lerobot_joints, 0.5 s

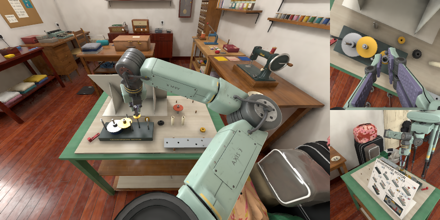R joints 60 102 -65 123 -83 89 52, 673 55 956, 36 12 -93, 26 -97 -3, 12. Torso joints 579. Camera 239 -13 1315, 73 -12 -67, -16 -99 0
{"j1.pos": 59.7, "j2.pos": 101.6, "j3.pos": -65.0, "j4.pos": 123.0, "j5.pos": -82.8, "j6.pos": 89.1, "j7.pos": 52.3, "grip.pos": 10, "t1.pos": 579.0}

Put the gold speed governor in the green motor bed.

{"j1.pos": 60.0, "j2.pos": 100.7, "j3.pos": -66.5, "j4.pos": 124.0, "j5.pos": -84.3, "j6.pos": 88.1, "j7.pos": 52.6, "grip.pos": 7, "t1.pos": 579.0}
